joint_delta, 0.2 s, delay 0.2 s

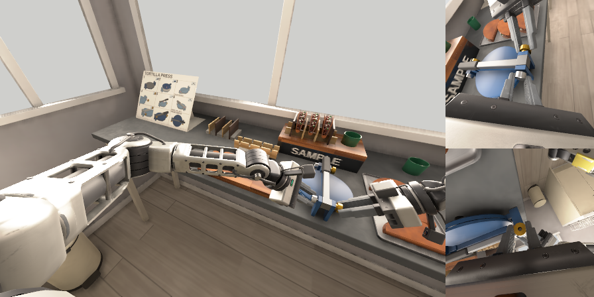R joints 56 44 -55 78 -68 77 120, 497 -147 61, -6 77 -64, -98 6 17, 24. L joints 72 28 -88 96 -112 32 -36, 502 -64 59, 34 -73 -59, -84 5 -54, 21. Torso joints 406. Base. Head 24 34. Camera 121 36 438, 75 34 -56, 41 -91 0

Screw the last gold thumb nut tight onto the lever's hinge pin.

R538443480373551608544476 L380517579558205482545515 B500500500
